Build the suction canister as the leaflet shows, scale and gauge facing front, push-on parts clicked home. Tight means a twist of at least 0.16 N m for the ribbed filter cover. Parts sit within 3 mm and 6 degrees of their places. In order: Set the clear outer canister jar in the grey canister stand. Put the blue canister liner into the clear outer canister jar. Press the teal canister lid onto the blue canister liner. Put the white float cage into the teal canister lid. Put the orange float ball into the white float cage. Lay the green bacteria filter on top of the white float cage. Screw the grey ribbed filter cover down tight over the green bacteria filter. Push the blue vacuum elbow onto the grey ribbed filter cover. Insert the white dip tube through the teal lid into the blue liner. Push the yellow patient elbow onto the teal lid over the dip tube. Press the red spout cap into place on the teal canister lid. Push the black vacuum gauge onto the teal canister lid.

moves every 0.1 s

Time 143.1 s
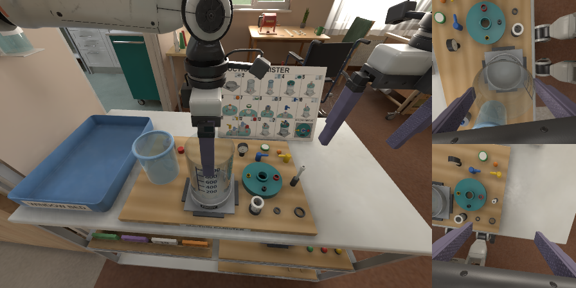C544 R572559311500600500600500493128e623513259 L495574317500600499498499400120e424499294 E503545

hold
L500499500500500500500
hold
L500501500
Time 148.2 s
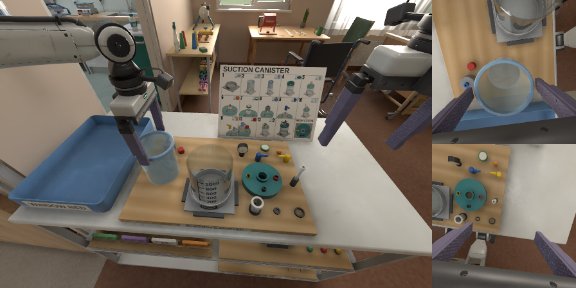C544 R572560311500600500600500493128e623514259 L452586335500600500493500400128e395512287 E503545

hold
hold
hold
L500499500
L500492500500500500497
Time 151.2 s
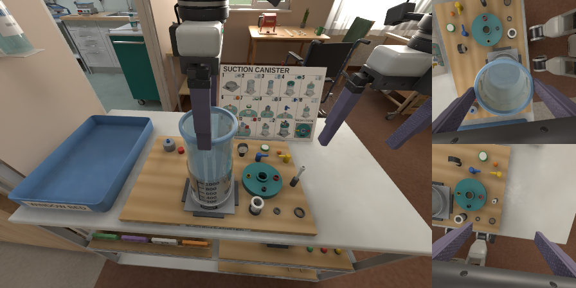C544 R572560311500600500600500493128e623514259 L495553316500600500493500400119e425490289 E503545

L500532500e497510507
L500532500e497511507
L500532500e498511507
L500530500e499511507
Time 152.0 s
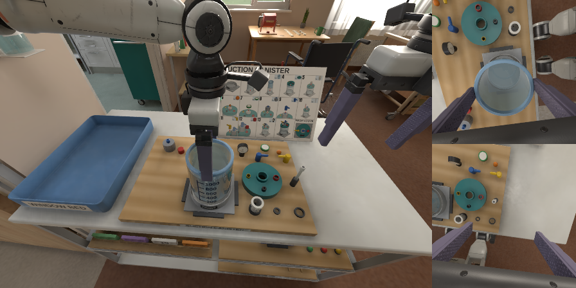C544 R572560311500600500600500493128e623514259 L495578316500600500493500400119e424499294 E503545

L500512500
L500508500
hold
hold
R500500500500500500460 L500501500500500500509
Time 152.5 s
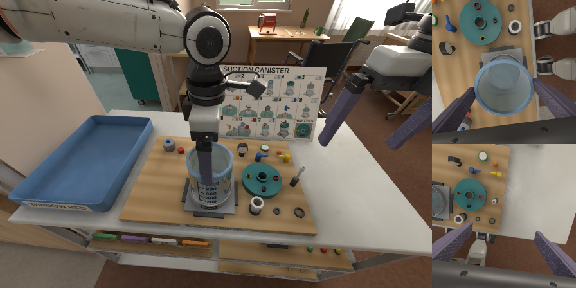C544 R572560311500600500600500493128e623514259 L495580316500600500493500400119e424500295 E503545

R500500500500500500460
R500500500500500500460
hold
R500500500500500500460
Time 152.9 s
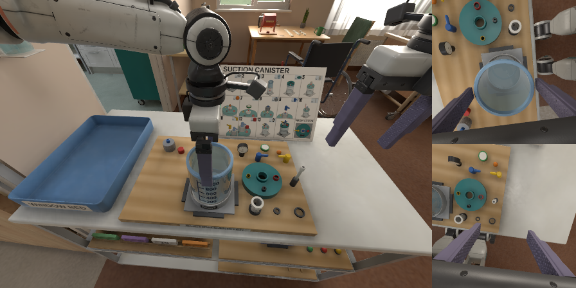C544 R572560311500600500600500493088e623514259 L495581316500600500493500400128e424500295 E503545

R500500500500500500460
R500500500500500500462
L500500500
hold
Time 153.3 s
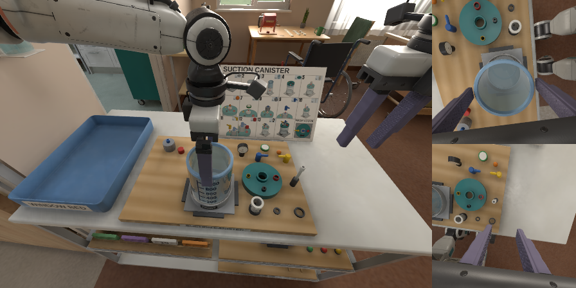C544 R572560311500600500600500493050e623514259 L495581316500600500493500400128e424500295 E503545

hold
R498503501500501500500 L499496500
R492511503500504500500 L497488500500498500500
R484522507500508500500 L488482501500493500500
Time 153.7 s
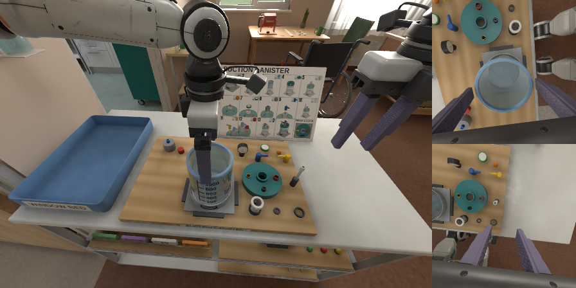C544 R570563312500600500599500489050e622514260 L494577316500600500496500400128e423500294 E503545

R475534511500514500500 L469483503500485500500e474489486
R468542513500519500500 L453487504500477500500e461490481
R466545514500524500500 L445491504500470500500e456495478
R465547515500526500500 L443494504500466500500e456498476
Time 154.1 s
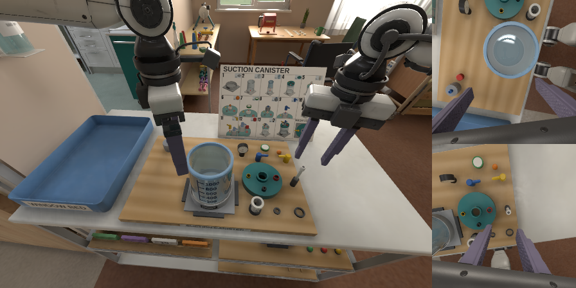C544 R556581317500600499591499459050e616516270 L473572318500600501533501406128e408496287 E503545

R465548516501526501500 L444495504499464500500e459500475
R465547515501525501500 L444495504499463500500e463502474
R467544514501522500500 L445496504499463501500e467505475
R472538513501517500500 L445496504500464501500e469507474
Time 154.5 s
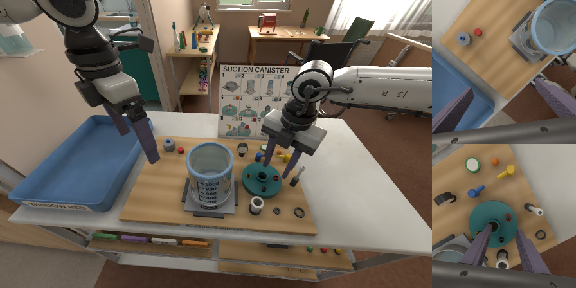C544 R541602323501600500572499430050e605522282 L449570320501600500579500438128e391497275 E503545

R480528510501512501500 L444495504500464501500e471508473
R488517505501507501500 L444495504500466501500e471517477
R495507502 L447495504500471501500
R499501501 L454497503499477501500
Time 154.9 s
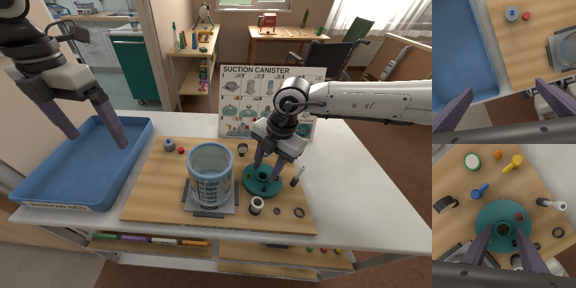C544 R537608326500600500565500424050e600526287 L425568322501600500598499482128e378504265 E503545

L467497502499485501500
L480498502500492501500
L491500501
hold
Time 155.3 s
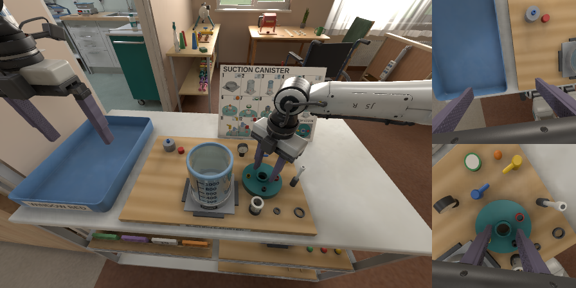C544 R537608326500600500565500424050e600526286 L417567322500600500600500493128e374507261 E503545

hold
R499506501
R499513501499500500500
R499515500
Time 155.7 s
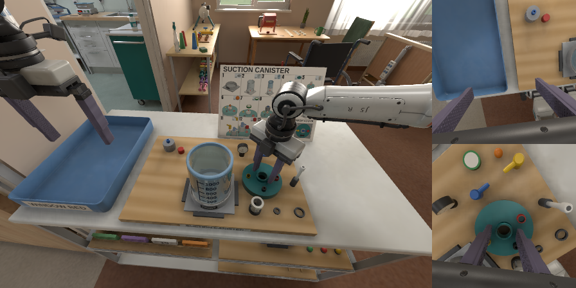C544 R537611326500600499565500424050e599527287 L417568322500600500600500493128e374507261 E503545

R500512500
R500507500
hold
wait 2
R500500500500500500460
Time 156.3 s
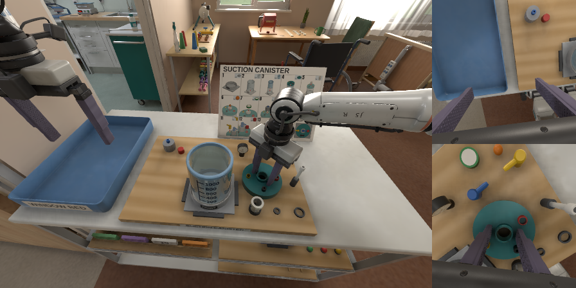C544 R537614326500600499565500424050e599529288 L418568322500600500600500492128e374507261 E503545

R500500500500500499460
R500500500500500499460
hold
R500500500500500501463
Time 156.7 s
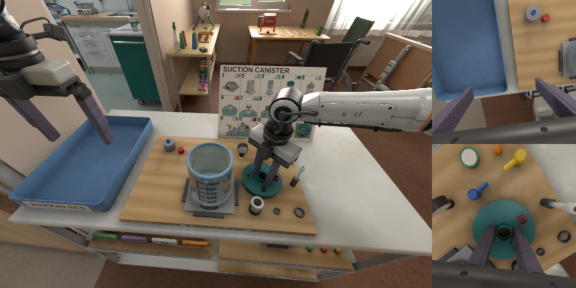C544 R537614326500600499565499424037e599529288 L418568322500600500600500492128e374507261 E503545

hold
R500495500
R500485500
R500471500
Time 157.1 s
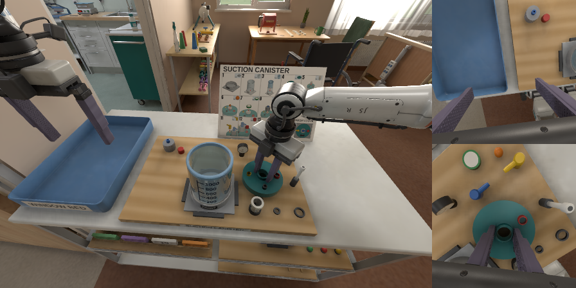C544 R537610326500600499565500424037e599528287 L418568322500600500600500492128e374507261 E503545

R500458500
R499449500500499499500e499473495
R499444500
R496442499
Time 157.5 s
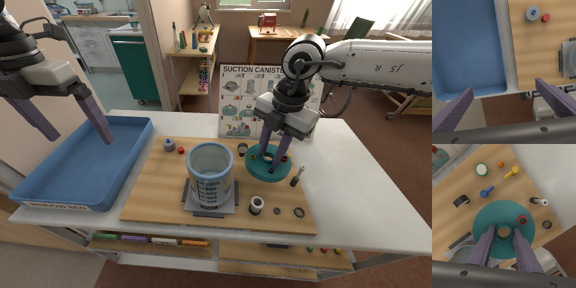C544 R536587326500600500566500425037e599517285 L418567322500600500600500492128e375507261 E503545

R489444497 L500499500
R477452494
R462463492
R451477489500499500500e464483510
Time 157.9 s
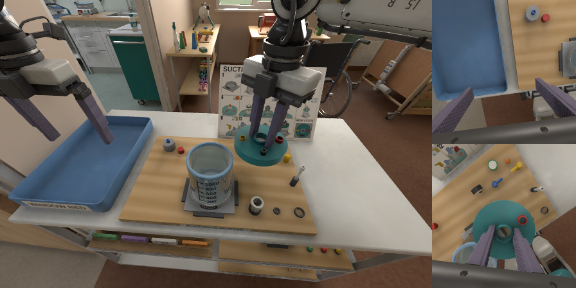C544 R524568323501600499566499425037e591508286 L417567322500600500600500492128e374507261 E503545

R446490488e460487511
R446497488e459492510
R448500488e459496509
R457500490e466497506
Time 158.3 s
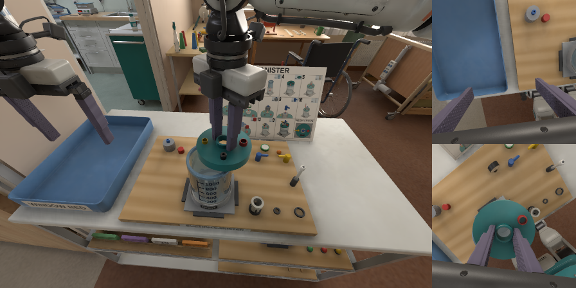C544 R501566317501600499566499425037e573504291 L418567322500600500600500492128e375507261 E503545

R470500493
R484500497
R494501499
R499500500
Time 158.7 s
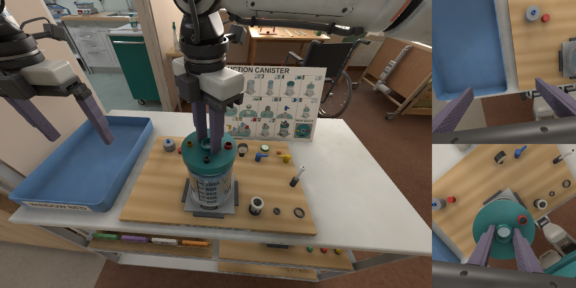C544 R494567316500600500566500425037e565503292 L418567322500600500600500492128e374507261 E503545

hold
hold
R501508500
R501515501500500501500
R501516501
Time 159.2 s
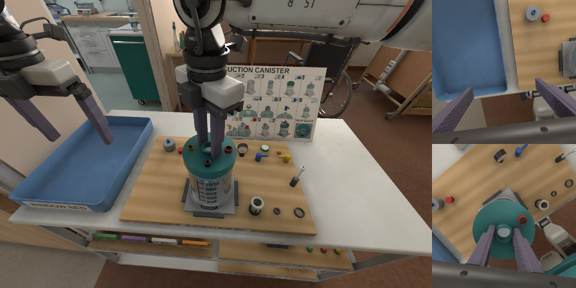C544 R495571316499600500566500425037e566505292 L418567322500600500600500492128e374507261 E503545

R501513500
R500512500
R500511500
R500510500
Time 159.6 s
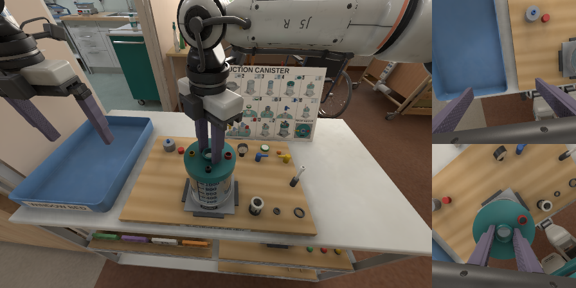C544 R495576316499600500566500425037e567508293 L418567322500600500600500492128e374507261 E503545

R500508500
R500509500
R500512500
R500515500
